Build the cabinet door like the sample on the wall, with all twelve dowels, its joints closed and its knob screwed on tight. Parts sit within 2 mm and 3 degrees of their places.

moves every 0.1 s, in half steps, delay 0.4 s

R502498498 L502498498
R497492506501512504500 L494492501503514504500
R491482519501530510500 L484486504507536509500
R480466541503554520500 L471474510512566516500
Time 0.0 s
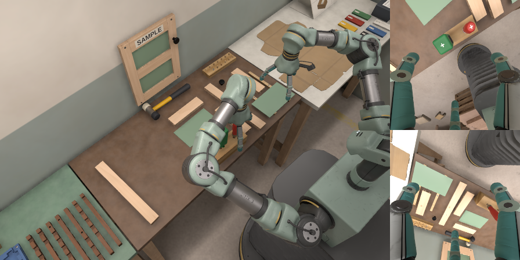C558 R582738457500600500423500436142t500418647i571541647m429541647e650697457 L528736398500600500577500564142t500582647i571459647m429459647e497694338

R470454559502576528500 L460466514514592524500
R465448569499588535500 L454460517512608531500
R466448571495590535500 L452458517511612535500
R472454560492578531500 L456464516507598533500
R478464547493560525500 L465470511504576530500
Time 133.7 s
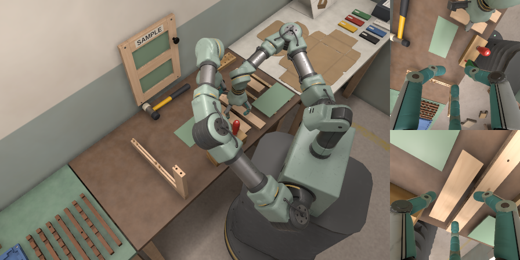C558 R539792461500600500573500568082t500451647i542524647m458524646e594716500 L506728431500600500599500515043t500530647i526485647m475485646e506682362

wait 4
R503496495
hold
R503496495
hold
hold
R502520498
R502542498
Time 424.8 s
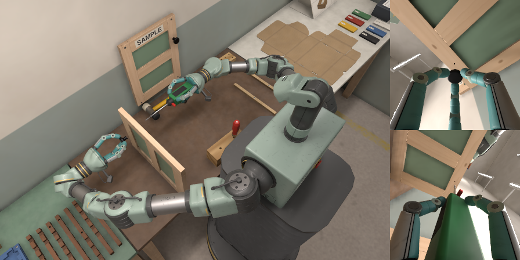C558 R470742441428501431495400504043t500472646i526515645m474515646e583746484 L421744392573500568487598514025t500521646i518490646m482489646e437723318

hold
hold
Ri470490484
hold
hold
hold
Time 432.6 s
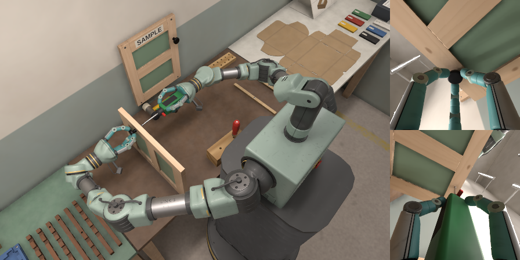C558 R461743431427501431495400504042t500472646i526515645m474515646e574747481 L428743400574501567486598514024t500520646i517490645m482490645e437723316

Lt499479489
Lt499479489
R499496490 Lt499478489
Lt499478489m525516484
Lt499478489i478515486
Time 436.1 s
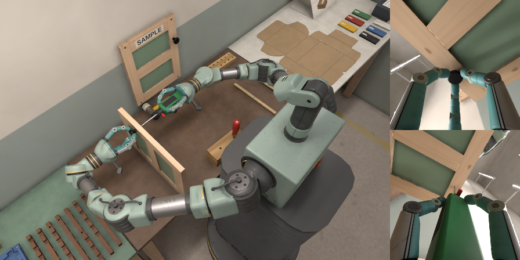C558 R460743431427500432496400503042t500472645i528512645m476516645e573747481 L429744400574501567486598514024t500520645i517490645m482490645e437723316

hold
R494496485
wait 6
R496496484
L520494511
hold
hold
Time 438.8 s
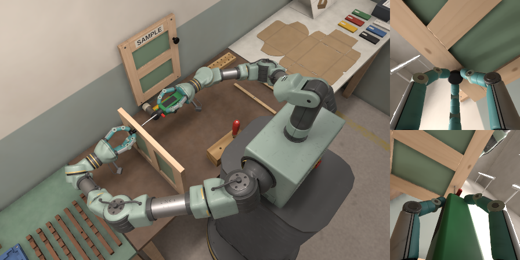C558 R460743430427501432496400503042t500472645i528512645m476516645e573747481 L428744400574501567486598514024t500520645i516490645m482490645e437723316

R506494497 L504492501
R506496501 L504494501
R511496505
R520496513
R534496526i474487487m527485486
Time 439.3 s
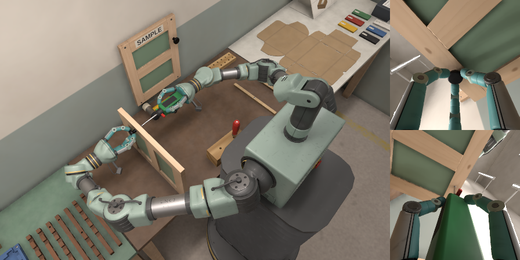C558 R460743430427501432496400504042t500472645i527512645m476516645e574747481 L428743400574501567487598514024t500521645i517490645m482490645e437723316

R554496539e546506510
R569496545504500501500 L504494499t500483492i480511488m520512489
R567496531527498508500 Lt500494498i493504497m507504497
R558496512555494517500 Lt500501500i501500500m499500500
R553494489584488527500 Lt500502500i502499500m498499500
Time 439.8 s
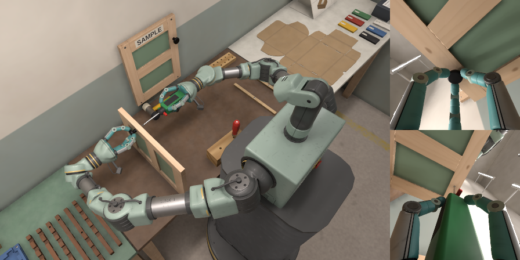C558 R464743434427501432495400504042t500472645i527513645m475515646e578747482 L428743400575500566487598514024t500521645i517490645m482490645e437723317

R555496474605482532500 Lt500502500i502498500m497498500
R562496465614474535500 Lt500503500i503498500m497498500
R565496463618466536500 Lt500513500i512493501m489494501
R567496462616458534500 Lt500513500m490494501
R565496461616448532500 L502496498t500509500m491495501
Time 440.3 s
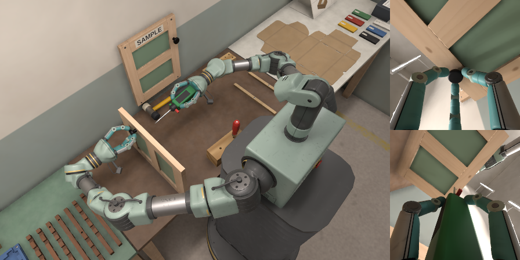C558 R476743436429518432508406467042t500472645i527513645m475515646e587738489 L428743400575500566487598514030t500524646i520489646m480489645e437723317

R565496461611440529500 L488496484i504497500
R563496461609432525500i474486487m527486485 L475496467
R563496461604426520500 L468496442
R563496461599420516500 L471498423
R563498459594412511500e436380477 L479496420
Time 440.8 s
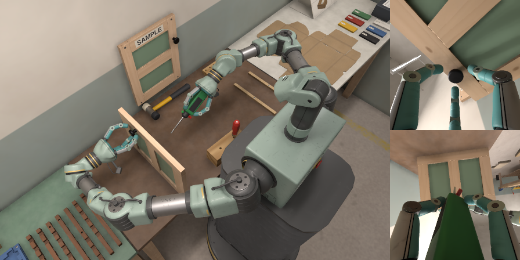C558 R489744428439554441544461419042t500472645i527513645m475515646e587714494 L428743399575500566487598515056t500537646i531482647m469482646e437723317

R565498459590406508500e431376465 L488496429
R563498459583402503500e423380454 L496496454
R563498459578398497500e417384443
R563500459571392490500e412392432
R563500461565390485500e412398421
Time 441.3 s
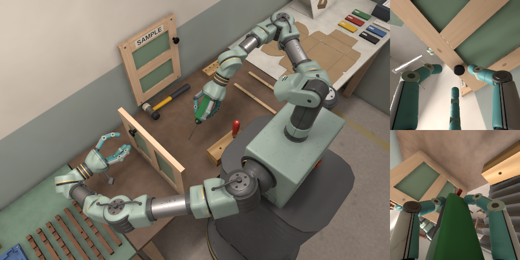C558 R502746420462584462588520456042t500472645i527512645m476516646e577691491 L421743385575500567487598515057t500537646i532482647m469482646e437722314

R561500461558388480500e411410413
R556502464549392475500e415424413
R546514469537414477500
R535528479524440483500
R524540486513466490500
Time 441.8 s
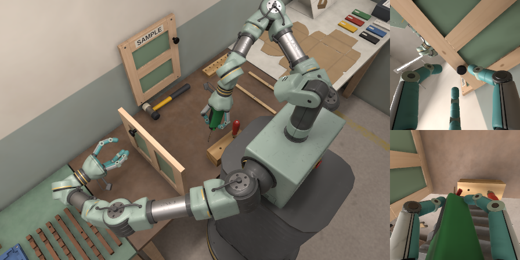C558 R514747414485598485594519529042t500472645i527512645m476516646e560670478 L421743384575500566487598514057t500537646i532482647m469482646e437722313

R513544494
R508534499
hold
hold
R504498497
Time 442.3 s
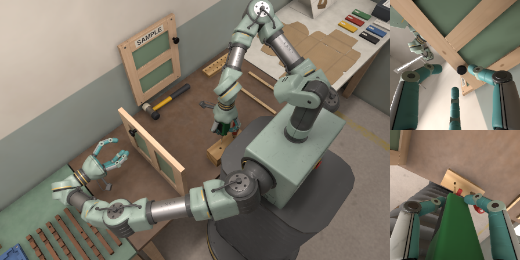C558 R520754410500600500575500567042t500472645i527512645m476516646e548665468 L421743384575500566487598515057t500537646i532482647m469482646e437722313

hold
hold
hold
hold
hold
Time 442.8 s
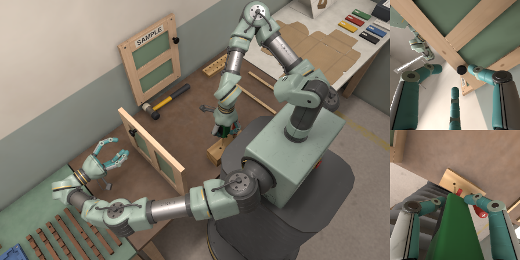C558 R520755409500600500574500567042t500472645i527512645m476516646e547667468 L421743383575500566487598515057t500537646i532482647m469482646e437722313

hold
Ri474485487m528486485
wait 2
R496508503498506500500
R492520503498510498500
R492528503
R496526503
R500522502
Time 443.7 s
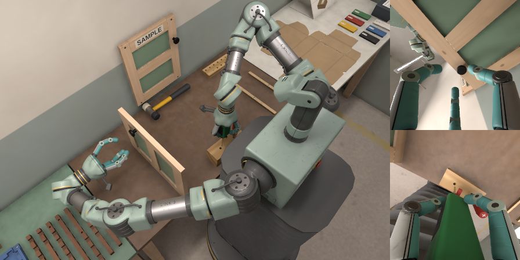C558 R520756410500600499575500566042t500472645i528512645m476516646e547667468 L421743384575500566487598515057t500537646i532482647m469482646e437722313

R502516500
R502510500
hold
hold
hold
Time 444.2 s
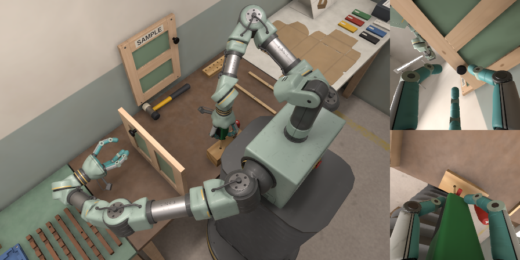C558 R519761410501600499577500563042t500472645i528512645m476516646e545672468 L421743384575500566487598515057t500537646i532482647m469482646e437722313

R504496499
Rm527485485
R504500499
R504514499
R504534499
R504548499
R504554499
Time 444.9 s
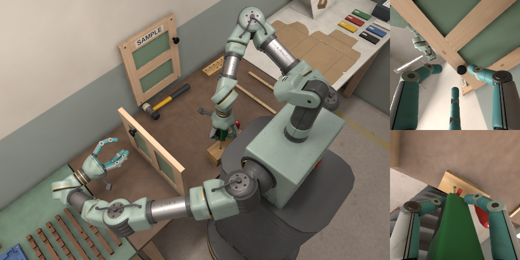C558 R519762410501600499577500564042t500472645i528512645m476516646e544672468 L421743384575500566487598515057t500537646i532482647m469482646e437722313

R502548500
R502538500
R504528499
R504522499t500515494i479489491m521488490
R504514499t500505499i493496498m507496498
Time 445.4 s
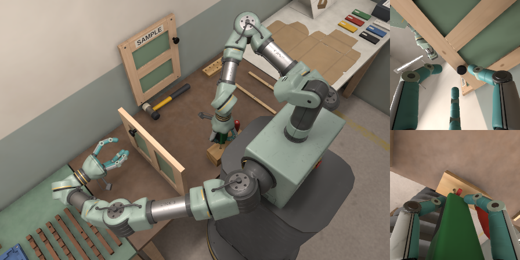C558 R519772410501600499577500564042t500472645i528512645m476516646e541679468 L421743384575500566487598515057t500537646i532482647m469482646e437722313

Rt500499500i501500500m499500500
Rt500498500i502501500m498501500
Rt500497500i502501500m498502500
Rt500496500i503502500m497502500
Rt500487500i510508500m488506500
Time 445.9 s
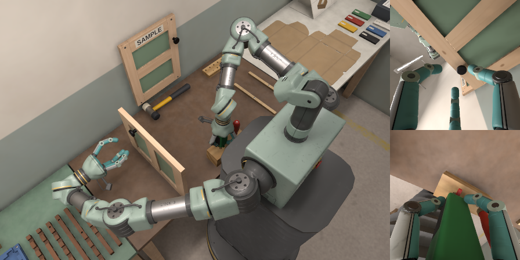C558 R519776410501600499577500563045t500470646i529512646m475516646e539683468 L421743384575500566487598515057t500537646i532482647m469482646e437722313

Ri509508500m488505500
Rt500490500i507507500m490504500
Rt500495501i503504501
hold
hold
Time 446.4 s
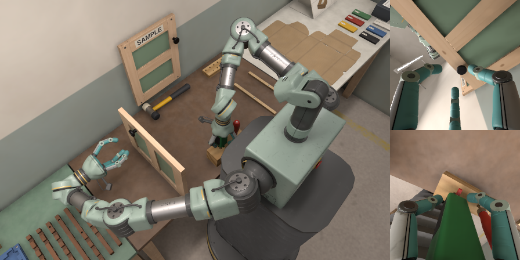C558 R519776410501600499577500564066t500459646i537519646m466521646e539683468 L421743384575500566487598515057t500537646i532482647m469482646e437722313

R502494500
R502468500
R502436500e523446503
R504392501
R504362499
R504346499
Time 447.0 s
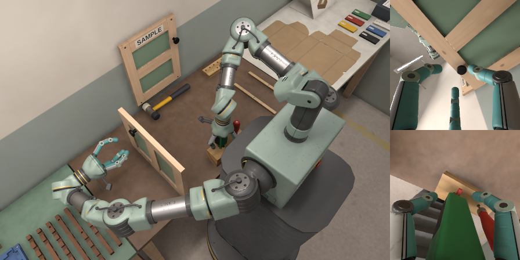C558 R519775410501600499577500563076t500454647i540523647m461523646e540682468 L421743384575500566487598515057t500537646i532482647m469482646e437722313

R506350499
R506376499
R506408499
R504444499
hold
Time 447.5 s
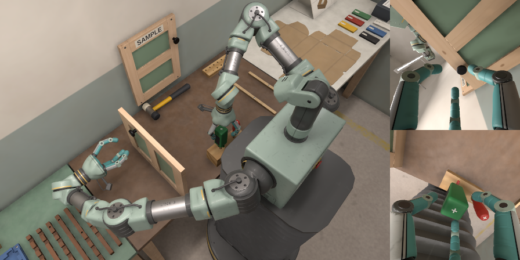C558 R519750410500600499577500563076t500454647i540523647m461523646e549664468 L421743383575500566487598515057t500537646i532482647m469482646e437722313

R502488500
hold
hold
hold
hold
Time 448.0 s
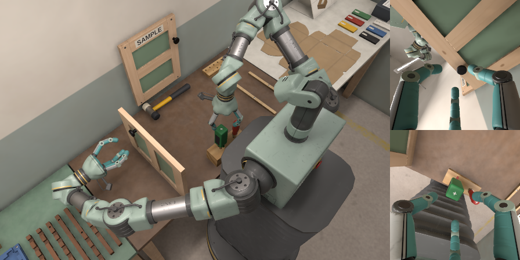C558 R519739410501600499577500564076t500454647i540523647m461523646e554658467 L421743384575500566487598515057t500537646i532482647m469482646e437722313

hold
hold
hold
hold
hold
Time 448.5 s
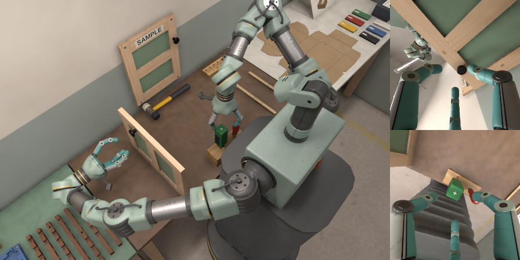C558 R519738410501600499577500563076t500454647i540523647m461523646e554657467 L421743384575500566487598515057t500537646i532482647m469482646e437722313

hold
hold
